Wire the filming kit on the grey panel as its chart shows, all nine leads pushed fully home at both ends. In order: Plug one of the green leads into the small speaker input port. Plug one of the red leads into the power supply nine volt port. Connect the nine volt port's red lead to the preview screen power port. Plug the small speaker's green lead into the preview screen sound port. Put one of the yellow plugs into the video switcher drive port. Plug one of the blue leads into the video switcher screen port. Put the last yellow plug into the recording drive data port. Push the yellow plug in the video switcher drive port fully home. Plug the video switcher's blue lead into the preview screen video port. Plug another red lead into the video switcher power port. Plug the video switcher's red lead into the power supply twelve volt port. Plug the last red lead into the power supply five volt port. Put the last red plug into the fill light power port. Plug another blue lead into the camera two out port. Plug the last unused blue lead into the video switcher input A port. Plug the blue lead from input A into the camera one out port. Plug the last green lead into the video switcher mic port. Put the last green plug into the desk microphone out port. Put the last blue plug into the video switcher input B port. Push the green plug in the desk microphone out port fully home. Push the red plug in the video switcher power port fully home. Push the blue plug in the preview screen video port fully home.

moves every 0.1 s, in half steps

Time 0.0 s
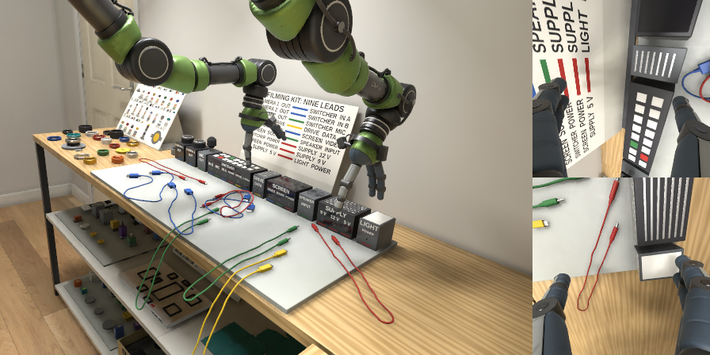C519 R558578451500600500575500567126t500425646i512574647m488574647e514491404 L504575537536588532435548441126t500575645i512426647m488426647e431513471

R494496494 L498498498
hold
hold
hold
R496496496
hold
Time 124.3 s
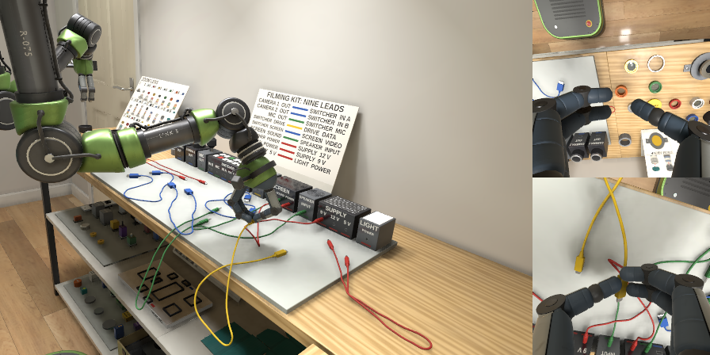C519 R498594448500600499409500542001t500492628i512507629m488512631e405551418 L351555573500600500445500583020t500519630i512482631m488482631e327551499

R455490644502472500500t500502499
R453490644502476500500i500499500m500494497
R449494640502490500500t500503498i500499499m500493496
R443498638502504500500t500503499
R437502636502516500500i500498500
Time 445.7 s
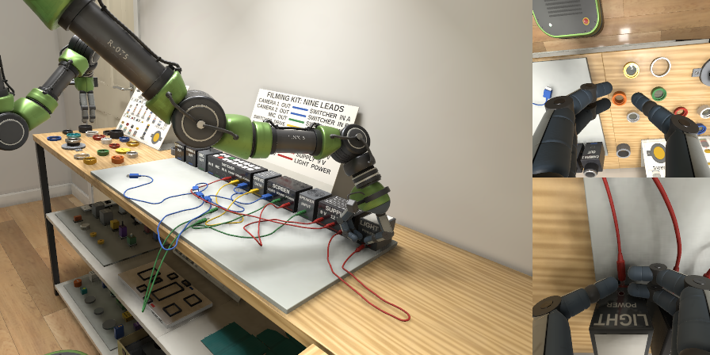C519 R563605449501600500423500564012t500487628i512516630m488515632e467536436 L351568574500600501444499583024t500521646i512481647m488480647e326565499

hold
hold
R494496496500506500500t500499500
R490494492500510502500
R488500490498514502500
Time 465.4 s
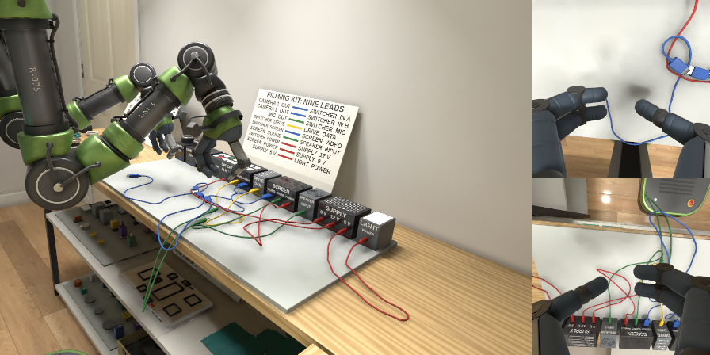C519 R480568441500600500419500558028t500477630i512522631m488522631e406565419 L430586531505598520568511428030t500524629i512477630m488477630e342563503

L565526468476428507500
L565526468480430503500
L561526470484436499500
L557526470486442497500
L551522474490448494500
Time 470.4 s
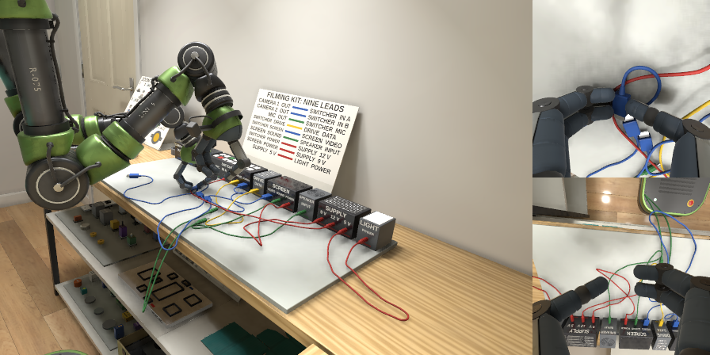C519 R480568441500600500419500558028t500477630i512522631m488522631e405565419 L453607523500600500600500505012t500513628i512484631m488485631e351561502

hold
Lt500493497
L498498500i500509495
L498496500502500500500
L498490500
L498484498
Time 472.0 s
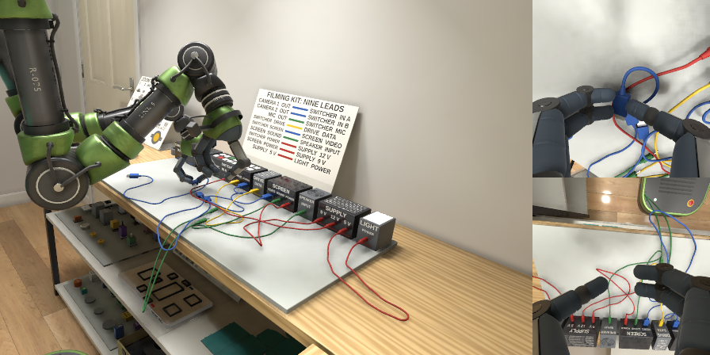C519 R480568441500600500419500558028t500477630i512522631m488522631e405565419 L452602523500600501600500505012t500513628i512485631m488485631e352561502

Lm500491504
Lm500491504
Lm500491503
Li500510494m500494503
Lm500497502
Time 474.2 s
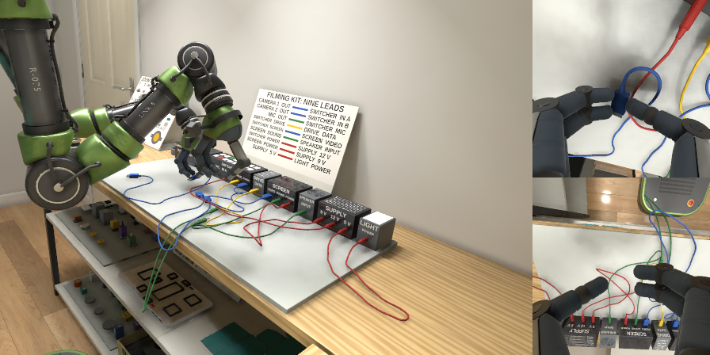C519 R480568441500600500419500558028t500477630i512522631m488522631e405565419 L451599528500600500586500448013t500514630i512484631m488484631e356559508

L489494524504578494500t500496498i500504498m500502499
L487496524506578492500t500492495i500507496m500504497
L487498524508578492500t500491494i500509496m500506497
L487498526508580492500i500509495
L487498524508580492500t500493496i500511494
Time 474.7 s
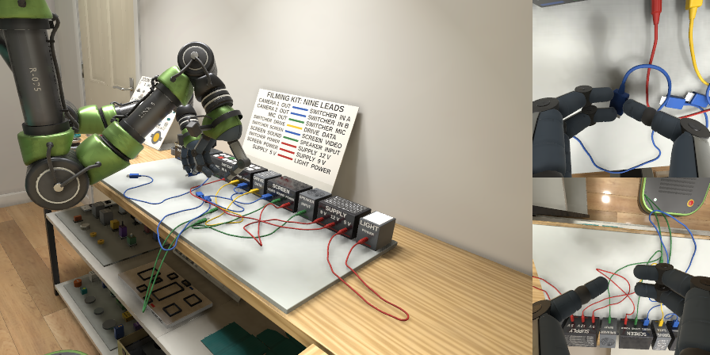C519 R479568441500600500419500558028t500477630i512522631m488522631e405565419 L449599533506600504548501412007t500510627i512483632m488489628e359557512

L487500526508578492500t500494498i500512494
L485500523510576492500m500501500
L483500523514572491500
L477500523524568487500
L473502525533562481500
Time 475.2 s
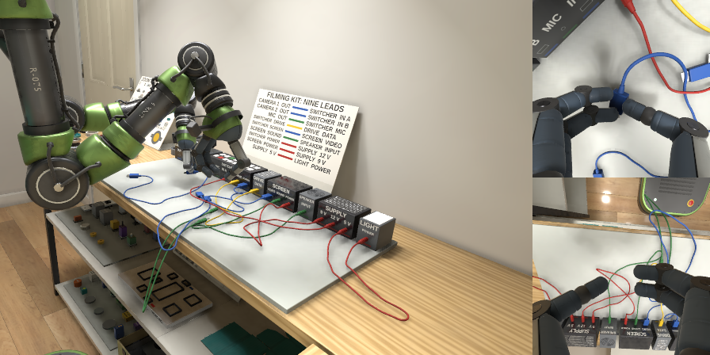C519 R480568441500600500419500558028t500477630i512522631m488522631e405565419 L447599538515599507499508400006t500510628i512483632m488490627e362556514

L469504525539560477500t500494497i500513493m500501500
L467504523543560478500
L467504525543562480500
L467504525543564482500
L469504527541564485500
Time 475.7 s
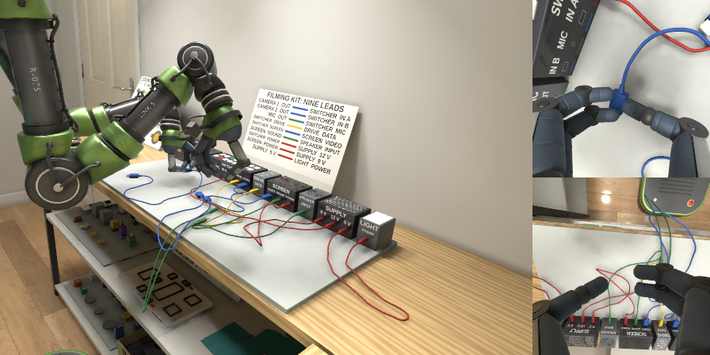C519 R479568441500600500419500558028t500477630i512522631m488522631e405565419 L441600544535591523463536414006t500510628i512483632m488491627e352560509

L469504527538564489500
L469504527538564493500t500494498i500514492
L469506527536564497500
L469508527534564505500
L471510529531562515500
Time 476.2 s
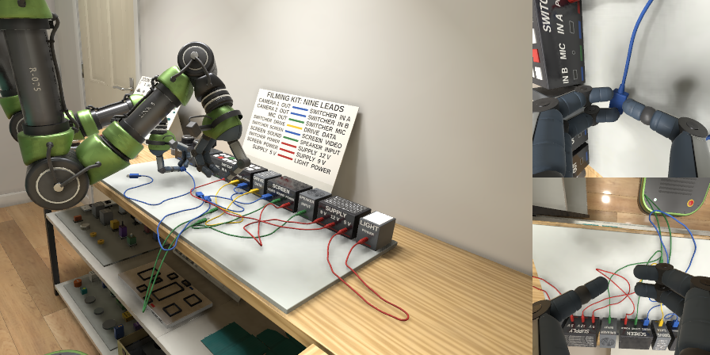C519 R479568441500600500419500558028t500477630i512522631m488522631e405565419 L436601549551582526435556449006t500510629i512483632m488491627e344563506

L473510529531562521500
L475510529531558523500
L477510527527554523500
L479510523525550521500
L481510519519542519500
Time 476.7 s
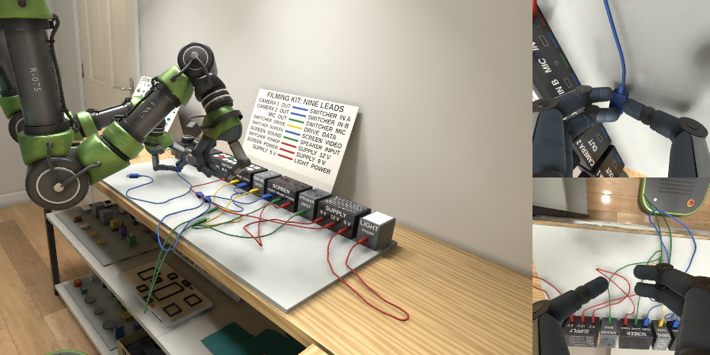C519 R480568441500600500419500558028t500477630i512522631m488522631e406565419 L432603555548585522415551489006t500510629i512483632m488491627e344563506

L485514517515534519500
L487516514509524516500
L492518510505518514500
L496516508504510512500
L498514506502506508500
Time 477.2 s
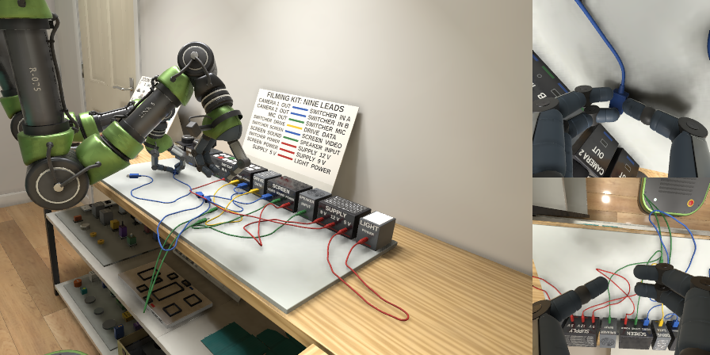C519 R479568441500600500419500558028t500477630i512522631m488522631e405565419 L430607558543588520410542508006t500510629i512483632m488491627e345562507

L498508502502504506500i500515491m500501500
hold
hold
hold
Lt500496498i500512493
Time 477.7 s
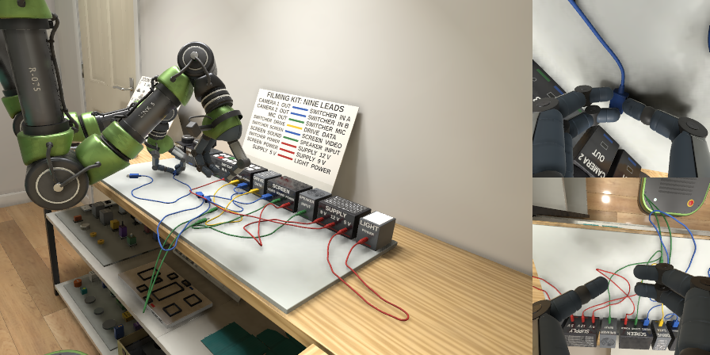C519 R479568441500600500419500558028t500477630i512522631m488522631e405565419 L430607558541589520409540510005t500510629i512483632m488492627e346562507

Lt500499499i500504498
Lt500501500i500499500m500499500
Lt500502500i500498500m500497500
Lt500504500i500497500m500496500
L498502500t500505500i500496500m500495500
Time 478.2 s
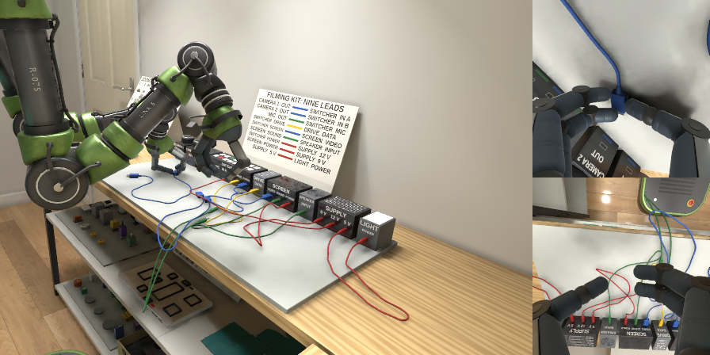C519 R479568441500600500419500558028t500477630i512522631m488522631e405565419 L429608558541589520409539510011t500513629i512480632m488489627e346562507

Lt500512500i500491499m500490502
Lt500510501i500494499m500490503
Lt500510502i500498499
Lt500509502i500503499
Lm500498501
Lt500509503
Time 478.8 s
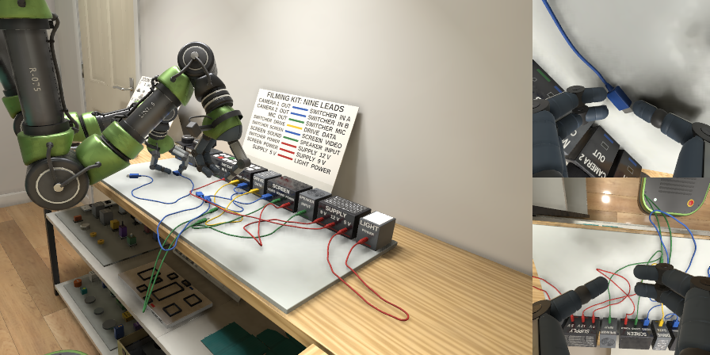C519 R480568441500600500419500558028t500477630i512522631m488522631e405565419 L430607558541589520409540510027t500522627i512477630m488478631e346562507

hold
Lt500508504m500499500
Lt500509504
hold
Lt500509504
L494502500t500509505
L492492500500502496500t500510505
L492482500502502492500
L492470500506504490500
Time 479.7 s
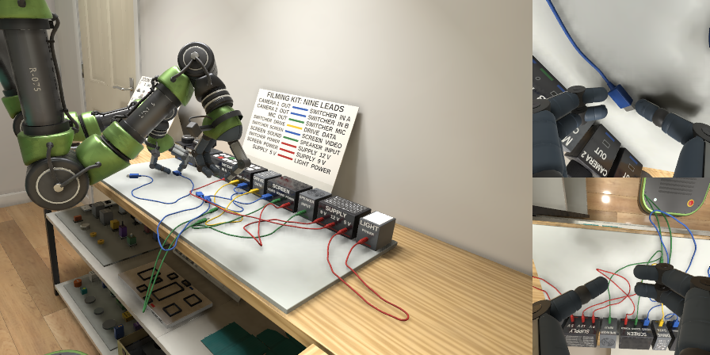C519 R480568441499600500419500558028t500477630i512522631m488522631e405565419 L430606558542589520409541511031t500526631i512477630m488477631e346562507

L494462500506504488500
L496460500508506488500t500499500
L498466498506504490500t500494497
L498478498t500493497
hold
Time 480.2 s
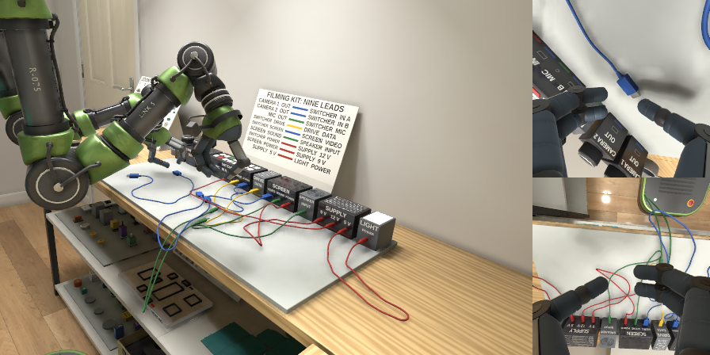C519 R479568441500600500419500558028t500477630i512522631m488522631e406565419 L429600558548585522412546515032t500526630i512477630m488477631e342563505

L498494500
hold
hold
hold
R498496500 L498494500
R498484500e500486500 L498484498e500486500
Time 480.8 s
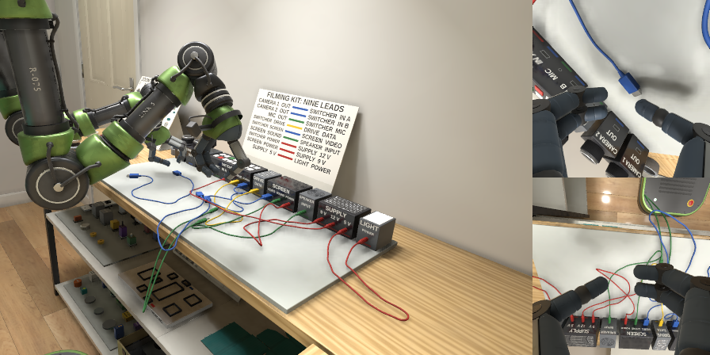C519 R479568441500600500419500558028t500477630i512522631m488522631e406565419 L429599558549585522413546515030t500524630i512477630m488477631e342563505

R498468500e500468500 L498468500e500468500
R498450500e502452500 L500450500e500452500
R498434498e506444504 L498434500e502444502
R498432498e508442504 L498430498e502442502
R498430498e508442504 L498430498e502442502
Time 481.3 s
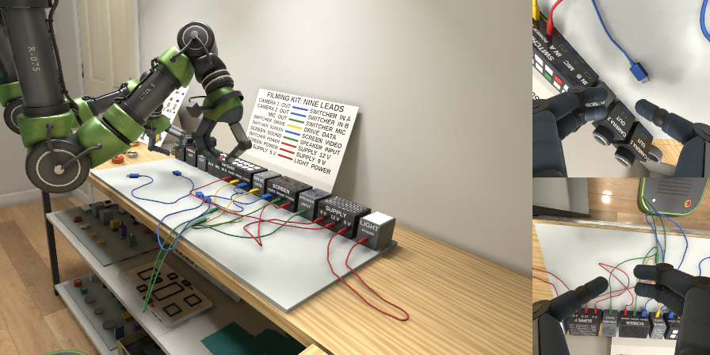C519 R480557441500600500419500558028t500477630i512522631m488522631e406557420 L429588558549584523413546515030t500524630i512477630m488477631e343555505

R498438500e504442502 L498438498e502442500
R498440500e502442502 L498440500e500442500
R498442500e500442500 L498442500e500442500
R498442498e500442500 L498444500e500442500
R496444498e498442500 L498444500e500442500
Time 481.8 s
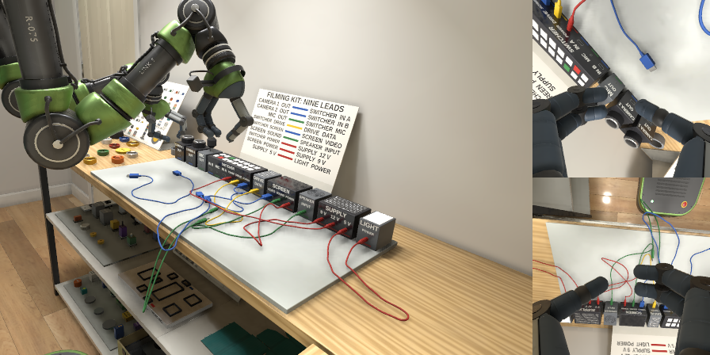C519 R480546441500600500419500558028t500477630i512522631m488522631e407546420 L429577558549584523413546515030t500524630i512477630m488477631e343544505

R496452498e494442496 L498452500e498442500
R496464500e490452496 L498464500e498452498
R498480500
hold
L498496498
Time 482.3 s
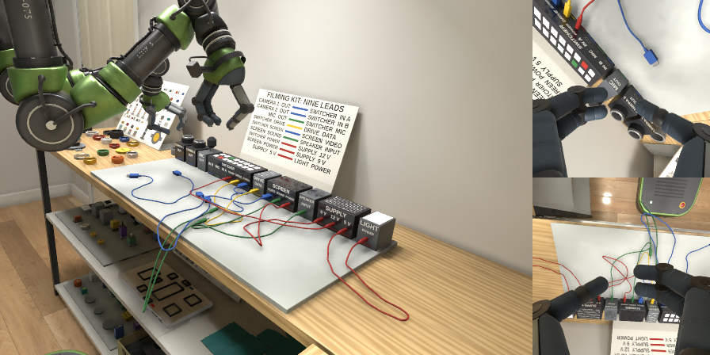C519 R479541441499600500419500558028t500477630i512522631m488522631e405538419 L429572558549585522413546515030t500524630i512477630m488477631e342535505

hold
hold
hold
L498504500498494496500
L498514502496486492500t500499500i500501500m500501500
L498524504492474490500
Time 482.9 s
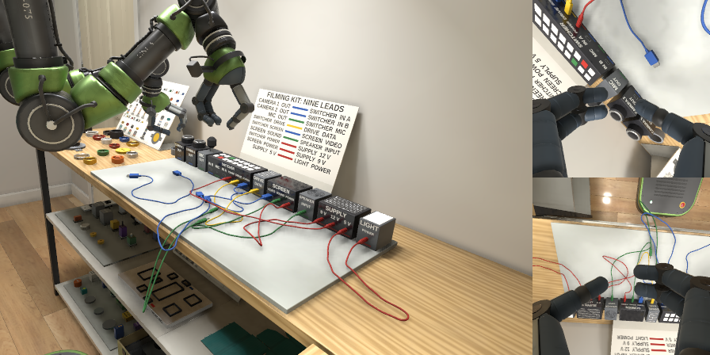C519 R480540441500600500419500558028t500477630i512522631m488522631e405538419 L429573558549584523413548511029t500524630i512477630m488478630e342536505

L498532502488466488500
L498540502482456487500
L498546502478450489500
L498552504474444491500
L498554504470442495500
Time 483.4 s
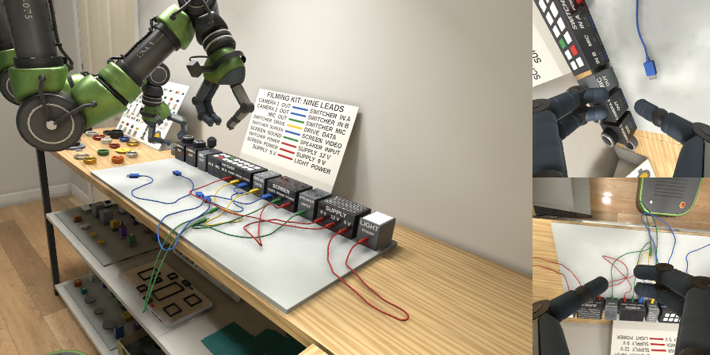C519 R480540441500600500419500558028t500477630i512522631m488522631e405538419 L430581559547583528418554478028t500523630i512478630m488478630e342535505

L500552504470442497500
L500548504470446501500
L500544502472454505500
L500538502474462507500
L498534500476468509500
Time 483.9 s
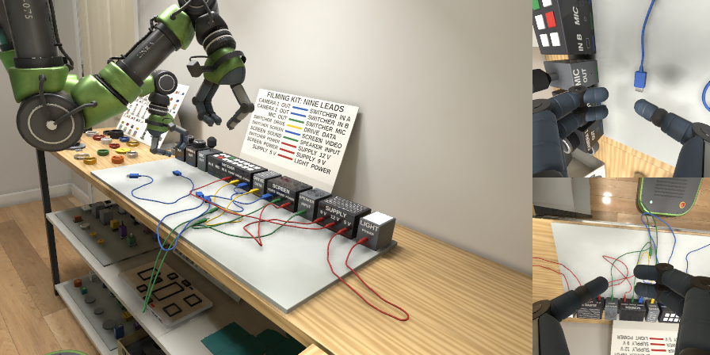C519 R480540441500600500419500558028t500477630i512522631m488522631e405538419 L430591560537589526431545443028t500523630i512478630m488478630e347534510

L496528500480474509500
L496522500482480507500
L496516500486484505500
hold
hold
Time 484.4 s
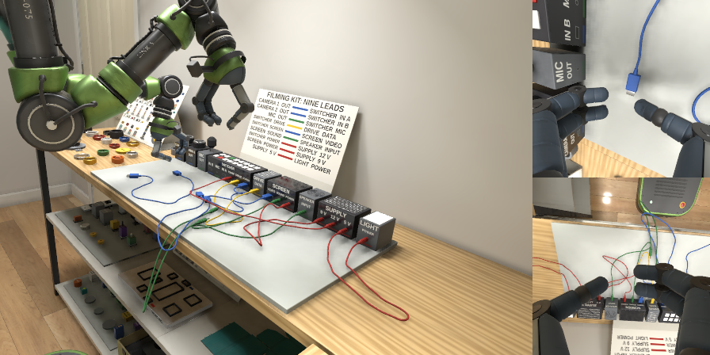C519 R480540441500600500419500558028t500477630i512522631m488522631e405538419 L429595560530593520437535431028t500523630i512478630m488478630e351532513

hold
hold
L500506496498500506500
L504514494494500510500
L508524492489500516500
L510530490485502519500
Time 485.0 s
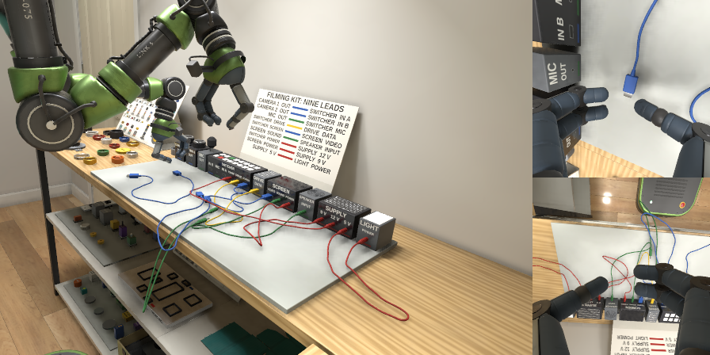C519 R479540441500600500419500558028t500477630i512522631m488522631e405538419 L430597559525595518436531430028t500523630i512478630m488478630e354531515

L512536488483502525500
L512540488481502527500
L510540490483502527500
L506538494483502523500
L502534496487504520500
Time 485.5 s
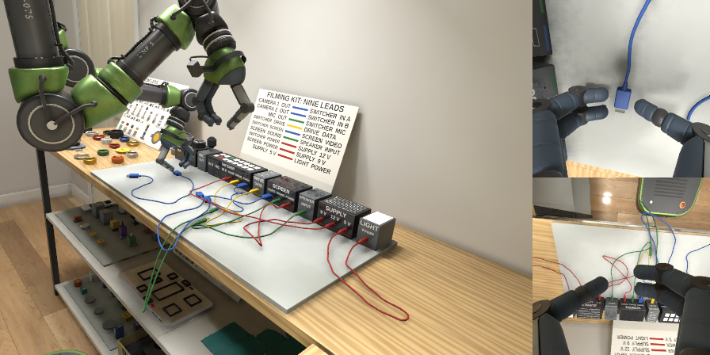C519 R480540441500600500419500558028t500477630i512522631m488522631e405538419 L432605557509599507431511428028t500523630i512478630m488478630e368522523

L500528498489504516500
L498522498491502514500
L498514500494502510500
hold
hold
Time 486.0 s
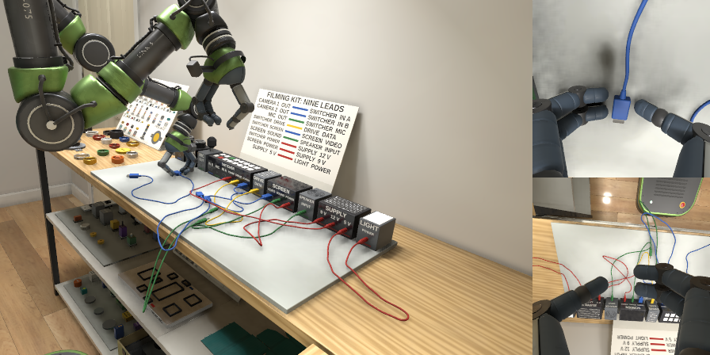C519 R480540441500600500419500558028t500477630i512522631m488522631e405537419 L432609557500600500429500429028t500523629i512478630m488478630e379512529

hold
L496504500500500500500
hold
hold
hold
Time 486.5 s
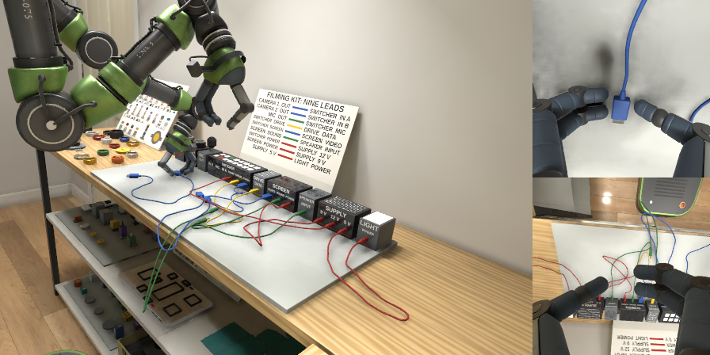C519 R480540441500600500419500558028t500477630i512522631m488522631e405538419 L432609557499600500429499429028t500523629i512478630m488478630e380511530

Lt500497501i500504500m500504500
Lt500496501i500505500m500505500
Li500505500m500505500
Lt500495500i500505500m500505500
Lt500495500i500505500m500505500
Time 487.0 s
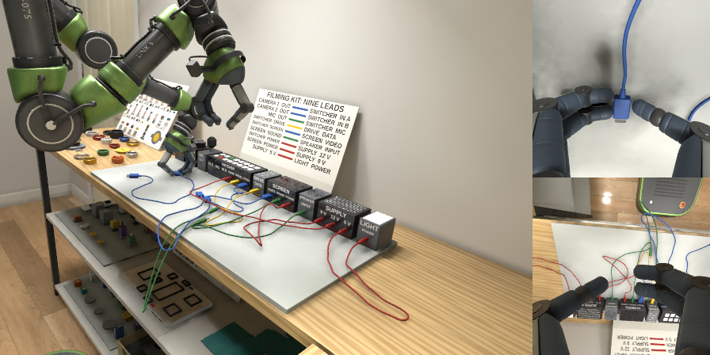C519 R479540441500600500419500558028t500477630i512522631m488522631e405538419 L432609556499600500429499429019t500520629i512484630m488485631e380511530

Li500505500m500505500
Lt500498500i500505500m500505500
L500504502t500497499i500502499m500502499
Lt500490494i500506496m500506496
Lt500483490i500510494m500510494
Lt500483489i500511493m500511493
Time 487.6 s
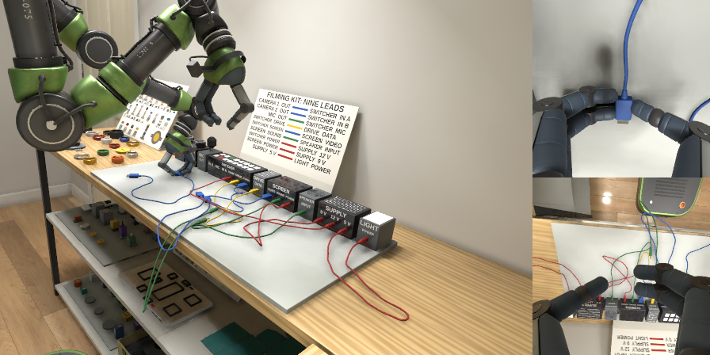C519 R480540441500600500419500558028t500477630i512522631m488522631e406538419 L432609557499600500429499429013t500518627i512488630m488488630e381511530

L498496502502498496500t500484491i500511494
L498488500504498492500t500485492
L496480500509496486500t500486493
L494470498511496482500t500488494m500511494
L492462496515496477500t500491496i500510494m500509495
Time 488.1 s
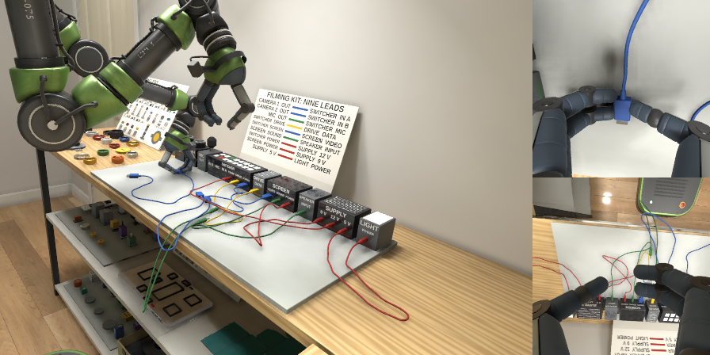C519 R480540441499600500419500558028t500477630i512522631m488522631e405538419 L432607557505600503431505428012t500517627i512487630m488487630e373518526

L492456496517496475500t500489495i500511494m500511494
L494454496517494473500t500487494i500512493
L494456498517494475500t500486493m500512493
L496468498513496480500t500488494m500511494
Lt500490495i500511493m500510494
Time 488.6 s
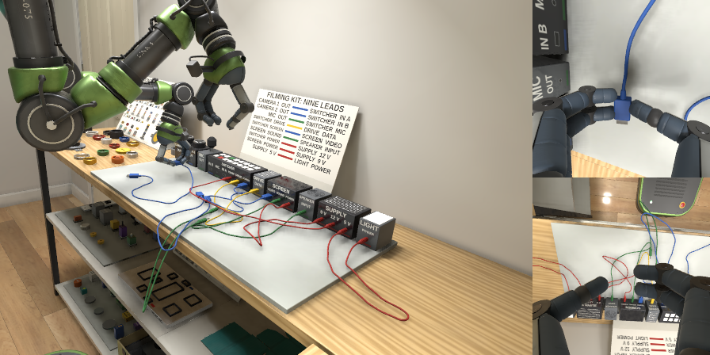C519 R480540441500600500419500558028t500477630i512522631m488522631e405538419 L432599557521597514435524428012t500517627i512487630m488487630e358529517

Lt500491496i500509494m500509495
hold
Lt500491496
hold
L496496500
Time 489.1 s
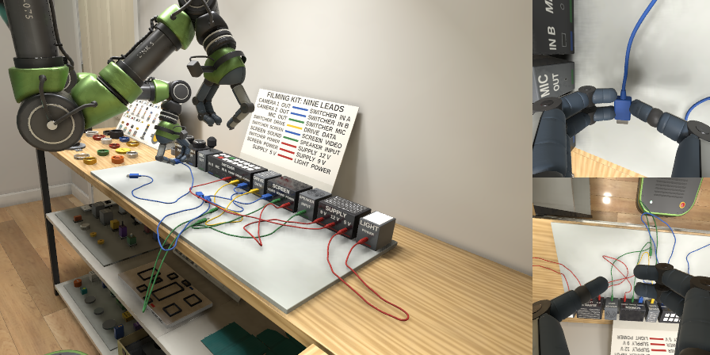C519 R480540441500600500419500558028t500477630i512522631m488522631e405538419 L432598557523596516436527428013t500517628i512487630m488488630e357530516

L496484500502498496500
L496468498504498490500
L496450498507496484500
L496434498511494478500
L494420498513494474500
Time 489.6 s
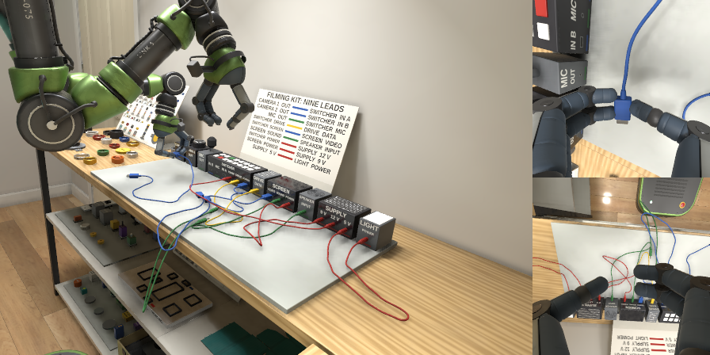C519 R480540441500600500419500558028t500477630i512522631m488522631e405538419 L432591557530593520440535428013t500517628i512487630m488488630e353532513

L494410498515492471500
L494410498515494471500i500510494
L496416498513494472500t500489495i500512493m500511494
L496426498511494476500t500487494i500513492m500512493
L498438498509494480500t500491496i500510494m500509495
